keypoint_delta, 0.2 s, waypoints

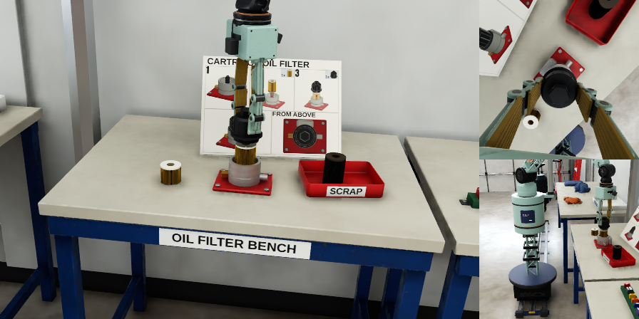R 38 437 1271, 0 100 0, 44 0 -90, 69. Base. Camera 618, 2 40 92, 100 -4 0

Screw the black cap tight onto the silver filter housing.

R500500499504500491495500510 B500500500
